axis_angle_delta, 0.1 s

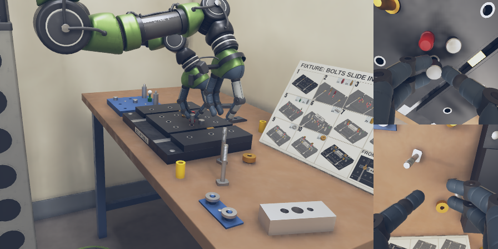R 381 -299 173, 0 0 -100, -17 99 0, 26, tips 0 -22 146, 12 21 146, -12 21 146. L 435 -58 89, 0 0 -100, 63 -78 0, 10, tips 0 15 145, 12 -13 146, -12 -13 146. Base. Camera -80 -953 413, 46 83 -33, 88 -47 5

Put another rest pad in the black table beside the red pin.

right position: 0.0 0.0 0.0; gripper: 2.7; thumb: 0.0 0.0 0.0; index: 0.0 0.0 0.0; middle: 0.0 0.0 0.0
left position: -0.1 0.0 -0.7; rotation: -0.15 -0.81 -0.57 0.1; gripper: 0.0; thumb: 0.0 -0.7 -0.3; index: 0.0 0.7 -0.3; middle: 0.0 0.6 -0.2
base: 0.0 0.0 0.0
